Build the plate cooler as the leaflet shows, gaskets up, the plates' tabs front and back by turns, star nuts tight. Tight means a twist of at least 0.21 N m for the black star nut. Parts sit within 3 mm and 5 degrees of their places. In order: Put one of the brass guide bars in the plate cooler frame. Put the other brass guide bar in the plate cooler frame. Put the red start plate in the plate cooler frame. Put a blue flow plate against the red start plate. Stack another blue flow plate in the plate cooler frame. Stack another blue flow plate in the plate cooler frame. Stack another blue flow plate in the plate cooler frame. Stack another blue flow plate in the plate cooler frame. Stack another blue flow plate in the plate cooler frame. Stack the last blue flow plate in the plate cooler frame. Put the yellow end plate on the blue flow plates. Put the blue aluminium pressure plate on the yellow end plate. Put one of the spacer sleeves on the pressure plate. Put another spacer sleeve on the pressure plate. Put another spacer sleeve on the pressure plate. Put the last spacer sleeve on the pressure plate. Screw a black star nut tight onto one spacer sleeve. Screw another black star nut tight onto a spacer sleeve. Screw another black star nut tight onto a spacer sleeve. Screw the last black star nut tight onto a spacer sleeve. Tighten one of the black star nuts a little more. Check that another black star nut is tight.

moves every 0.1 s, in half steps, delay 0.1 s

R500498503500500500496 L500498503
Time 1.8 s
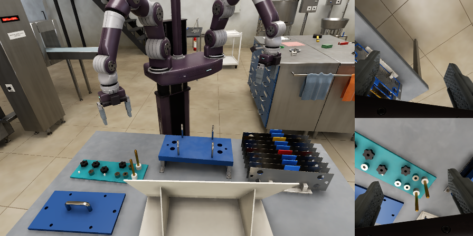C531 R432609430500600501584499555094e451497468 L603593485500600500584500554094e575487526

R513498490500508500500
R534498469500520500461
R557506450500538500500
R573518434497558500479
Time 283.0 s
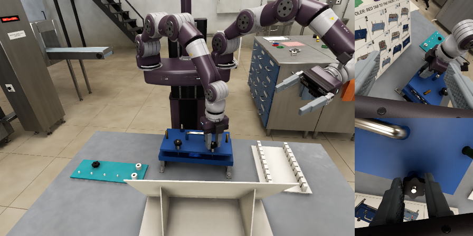C531 R528629406499600500595501532031e500523448 L578569385411541479466472590093e595511446

R499496501499622496500
R499496501499622496500
R499496501500622497500
R499496501499622499500
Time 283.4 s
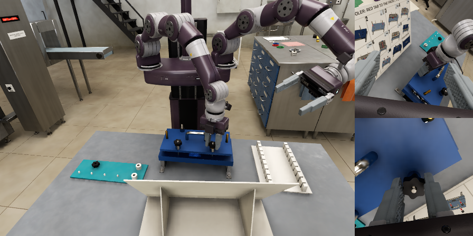C531 R528629406499600500579501439031e500523448 L578569385411541479466472590093e595511446

R499496501499622499500
R499496501499620499500
R499496501499620499500
R499496501499622499500
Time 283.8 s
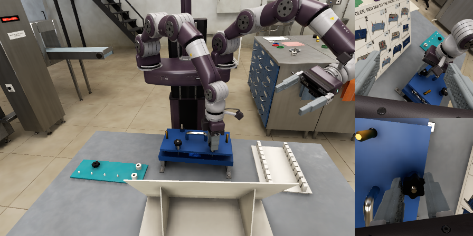C531 R528629406499600500504500400031e500523448 L578569385411541479466472590093e595511446

R499496501499614499500
R499496501499574499500
hold
hold
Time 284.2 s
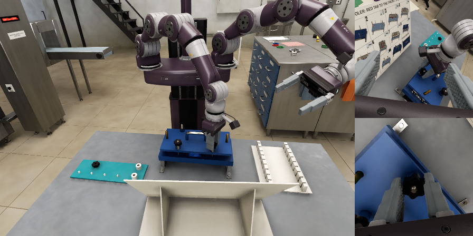C531 R528629406499600500435500424031e500523448 L578569385411541479466472590093e595511446

R499496501499500499500
hold
hold
R499496501500456500515
R499496501499414501508
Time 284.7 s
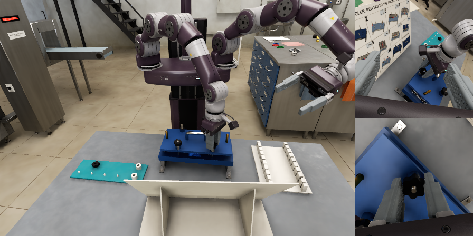C531 R528629406500600500434500425031e500523448 L578569385411541479466472590093e595511446

R499496501499392501500
R497500506500392500500
R496500504501392501500
R497498503500392503500
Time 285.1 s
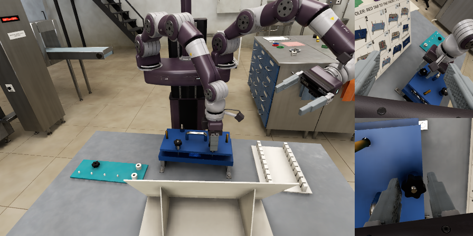C531 R529629406500600499496499400039e500523448 L578569385411541479466472590093e595511446

R499498501499390501500
R499498501500390500500
R497498503501392501500
R497498503501392501500
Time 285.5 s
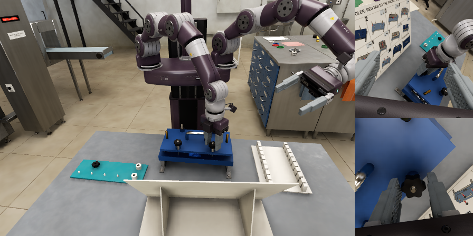C531 R528629406500600499568500427039e500523448 L578569385411541479466472590093e595511446

R499498504499390501500
R497498503499392501500
R497498503499392501500
R499498501501392501500
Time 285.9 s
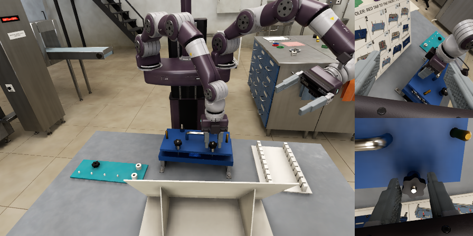C531 R528629406500600499600500505039e500522448 L578569385411541479466472590093e595511446

R499498501501390501500
R499498501499392501500
R497498503499392501500
R499498504500392503500
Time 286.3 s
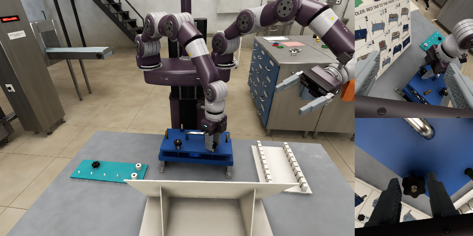C531 R528629406500600499567501574039e500523448 L578569385411541479466472590093e595511446

R497498503500390503500
R499498501500390500500
R499498501500392500500
R499498501499392501500
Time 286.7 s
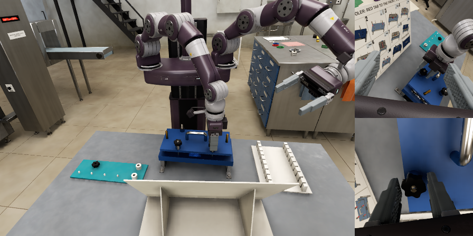C531 R528629406500600500504500600039e500523448 L578569385411541479466472590093e595511446

R497498503499392501500
R497498503499398501500
R497498503500434500500
hold
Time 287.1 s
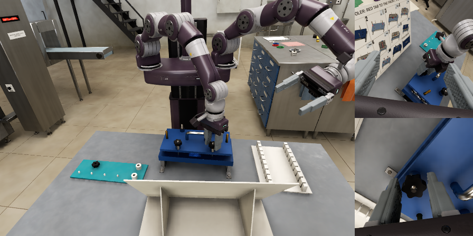C531 R528629406500600499434500575039e500523448 L578569385411541479466472590093e595511446

hold
hold
hold
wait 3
R497498503499456501500
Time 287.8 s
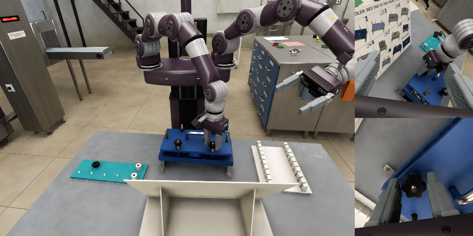C531 R528629406500600500426500568039e499523448 L578569385411541479466472590093e595511446

R497498503499412501500
R497498503499392501500
R499496501501398501500
R499496501500434500500
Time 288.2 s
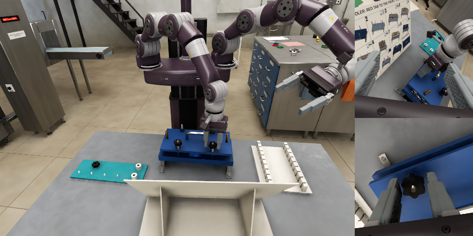C531 R528629406500600499403500525039e499522448 L578569385411541479466472590093e595511446

R499498501
hold
R497498503500500500461
hold
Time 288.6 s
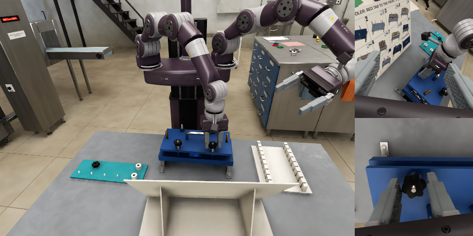C531 R528629406500600499400500496039e499522448 L578569385411541479466472590093e595511446

hold
hold
R497498503500508500500
R497498503500546500500
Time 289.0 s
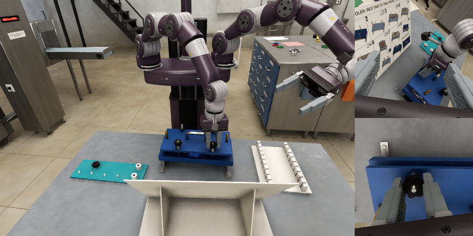C531 R528629406500600499400500495028e499522448 L578569385411541479466472590093e595511446

R497498503500588500500
R497498503501610499500
R497498503500612497500
R497498503500612497500
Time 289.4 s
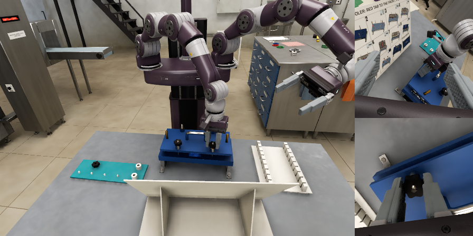C531 R528629406499600499407500536028e500522448 L578569385411541479466472590093e595511446

R497498503500614497500
R497498503500614497500
R497498503500614497500
R497498503500614497500
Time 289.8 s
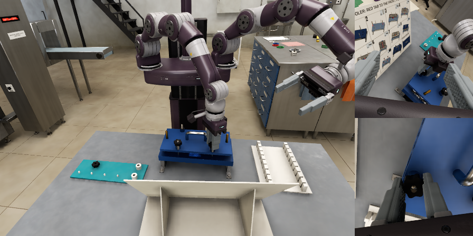C531 R528629406499600500462500592028e500523448 L578569385411541479466472590093e595511446

R497498503500614497500
R497498503500614497500
R497498503499616496500
R497498503497616497500
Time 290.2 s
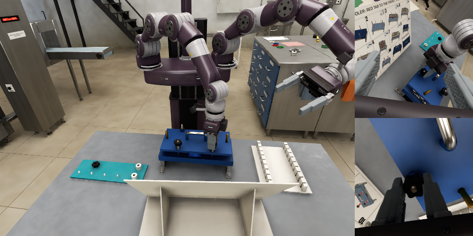C531 R528629406499600500541500591028e500523448 L578569385411541479466472590093e595511446

R497498503500614497500
R497498503500614497500
R497498503500614497500
R497498503500614497500
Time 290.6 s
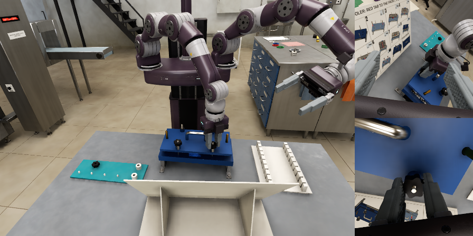C531 R528629406499600500595501533028e500523448 L578569385411541479466472590093e595511446

R497496503499616496500
R497496503499616496500
R497496503499608496500
R497496503499570499500
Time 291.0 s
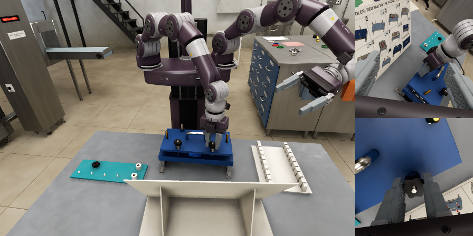C531 R528629406499600500584500445030e500523448 L578569385411541479466472590093e595511446

R496498501500530500500
R497498503500508500500
hold
hold
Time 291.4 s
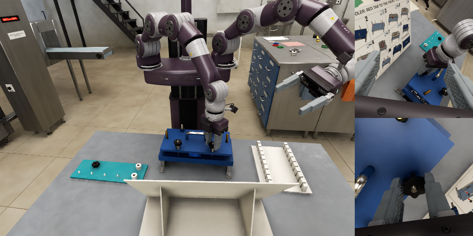C531 R528629406499600500563500422032e500523448 L578569385411541479466472590093e595511446

R497498503499544499500
R497498503499588499500
R497498503500608497500
R497498503500602497500
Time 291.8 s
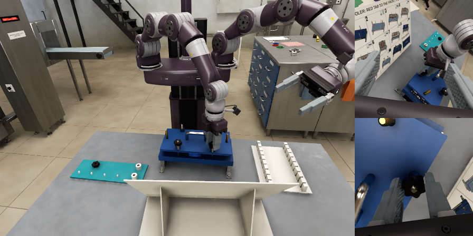C531 R528629406499600499547500412033e500522448 L578569385411541479466472590093e595511446

R497498503499566499500
hold
hold
hold
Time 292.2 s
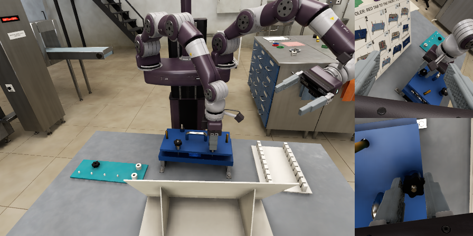C531 R528629406499600500492500400030e500523448 L578569385411541479466472590093e595511446

R497498503500502500509
hold
hold
hold
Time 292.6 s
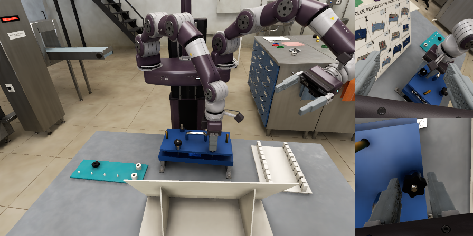C531 R528629406499600500491500400039e500523448 L578569385411541479466472590093e595511446

hold
hold
R499482501
R497456503
R473440504499496499500
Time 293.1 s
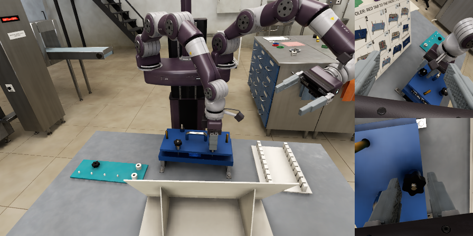C531 R528627406499600500491500400039e499522448 L578569385411541479466472590093e595511446

R432444508500486500500
R395460510500474500500
R374480511501462501500
R367492513501450501500
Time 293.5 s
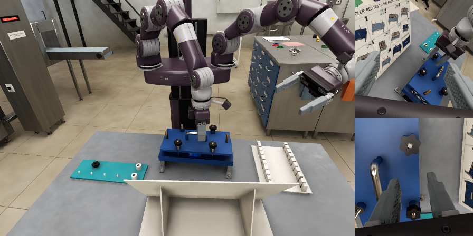C531 R513617407500600499504499400039e491510450 L578569385411541479466472590093e595511446

R366496511500442503500
R366498511500436503500
R364498512500432503500
R363500514500428503500
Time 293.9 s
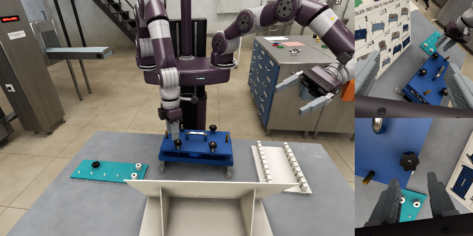C531 R486616409501600499544499410039e476503451 L578569385411541479466472590093e595511446

R364502512500426503500
R364510512501424504500
R366518511501424504500
R367526513500424503500
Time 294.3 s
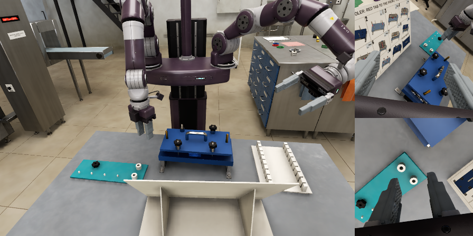C531 R463617410501600499579499439039e461501451 L578569385411541479466472590093e595511446

R370534513500426503500
R373544513499428504500
R375552513499432504500
R378558513501438504500
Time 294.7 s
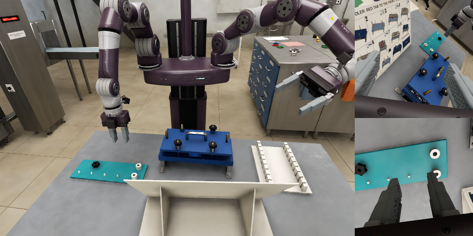C531 R434625413501600499600499494039e444507449 L578569385411541479466472590093e595511446

R380564511501446504500
R387570510500454503500
R395576510500466503500
R419574509499478504500
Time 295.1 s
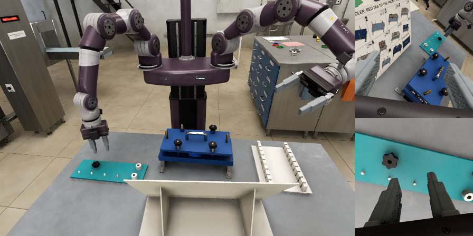C531 R410639414501600500595499530039e428519447 L578569385411541479466472590093e595511446

R450566506
R476544504
R490520504499500501500
hold
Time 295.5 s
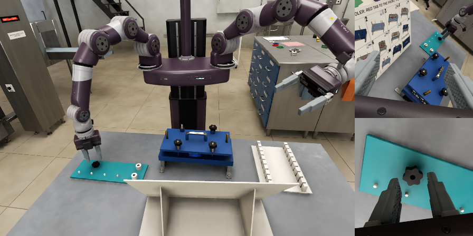C531 R401651415500600500593500536039e420532446 L578569385411541479466472590093e595511446

R499500501
hold
R500508500500502500500
R500522500500506500500
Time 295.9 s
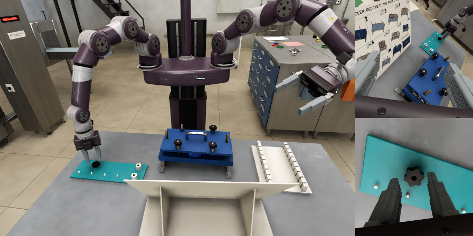C531 R401651415500600500593500536039e420533446 L578569385411541479466472590093e595511446

R500532500
R499534499
R500528500
R500516500
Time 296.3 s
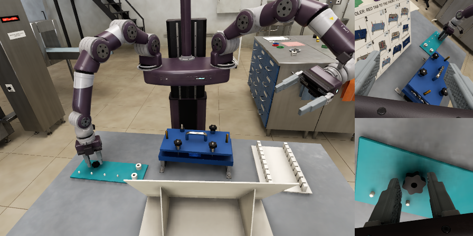C531 R401658415500600500594500534039e419539445 L578569385411541479466472590093e595511446

R500506503
hold
hold
hold
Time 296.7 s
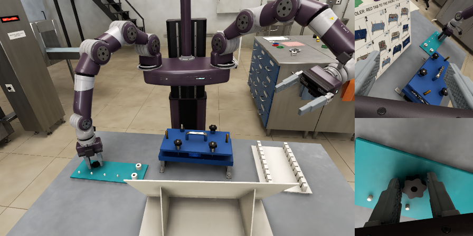C531 R401659415500600500594500534039e419541445 L578569385411541479466472590093e595511446

R500498500500502500461
hold
hold
hold
R500488503
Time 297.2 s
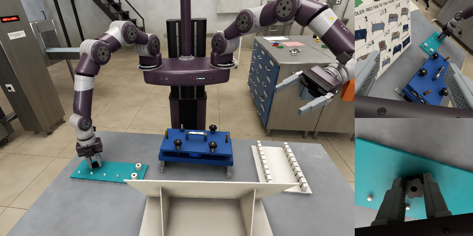C531 R401659415500600500594500533028e419541445 L578569385411541479466472590093e595511446

R500472503
R500458503
R501458504
R500468503
